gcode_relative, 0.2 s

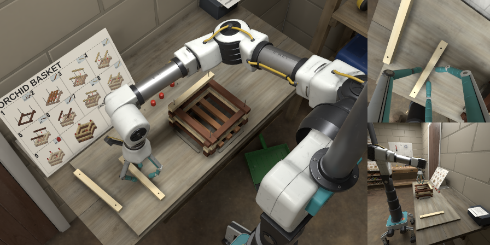R 425 137 50, 0 0 -100, 0 -100 0, 42, tips 0 -28 199, 24 14 199, -23 13 199. Base. Camera -75 430 1264, 38 -36 -85, -70 -71 -1

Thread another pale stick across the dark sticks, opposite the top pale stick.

G91 G1 X-0.4 Y-0.1 Z-9.6 A0.0 B0.0 C0.0 S42.1
